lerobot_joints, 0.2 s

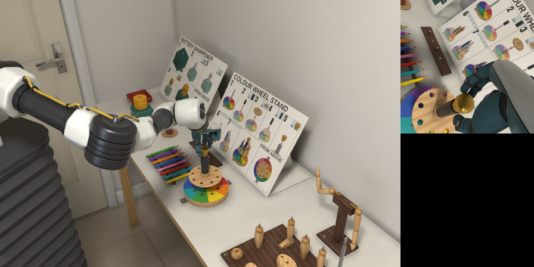R joints -21 79 106 63 -37 15, 419 -484 986, -1 0 -100, 99 13 -1, 34, tips 15 22 124, 23 72 125, 6 71 125, -10 43 60, -22 41 53. Torso joints 451. Base. Camera -479 -1055 1746, 70 45 -55, 52 -86 -5
{"j1.pos": -21.5, "j2.pos": 79.0, "j3.pos": 106.5, "j4.pos": 63.4, "j5.pos": -36.7, "j6.pos": 15.2, "grip.pos": 36, "thumb_x.pos": 15.2, "thumb_y.pos": 22.3, "thumb_z.pos": 123.6, "index_x.pos": 23.4, "index_y.pos": 71.9, "index_z.pos": 125.2, "middle_x.pos": 6.3, "middle_y.pos": 71.5, "middle_z.pos": 124.7, "ring_x.pos": -10.0, "ring_y.pos": 42.6, "ring_z.pos": 59.9, "little_x.pos": -22.2, "little_y.pos": 40.8, "little_z.pos": 53.2, "t1.pos": 450.7, "forward.pos": 0.0, "left.pos": 0.0, "turn_left.pos": 0.0}

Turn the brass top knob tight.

{"j1.pos": -13.0, "j2.pos": 75.3, "j3.pos": 101.5, "j4.pos": 80.9, "j5.pos": -43.9, "j6.pos": -13.9, "grip.pos": 36, "thumb_x.pos": 15.3, "thumb_y.pos": 22.5, "thumb_z.pos": 123.7, "index_x.pos": 23.4, "index_y.pos": 72.0, "index_z.pos": 125.2, "middle_x.pos": 6.3, "middle_y.pos": 71.9, "middle_z.pos": 124.6, "ring_x.pos": -10.0, "ring_y.pos": 40.6, "ring_z.pos": 62.8, "little_x.pos": -22.2, "little_y.pos": 40.8, "little_z.pos": 55.7, "t1.pos": 450.6, "forward.pos": -0.1, "left.pos": -0.1, "turn_left.pos": 0.0}
